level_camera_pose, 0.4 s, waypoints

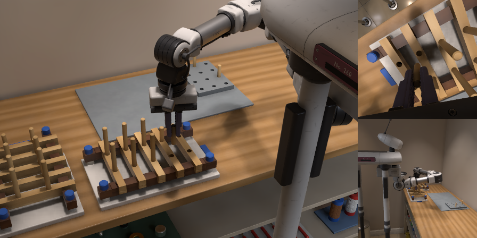R -14 726 1001, 1 100 1, -99 1 -13, 11. Base. Camera 855, 0 57 82, 100 0 0
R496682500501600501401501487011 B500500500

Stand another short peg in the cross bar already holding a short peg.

R495686496500600500401500487000
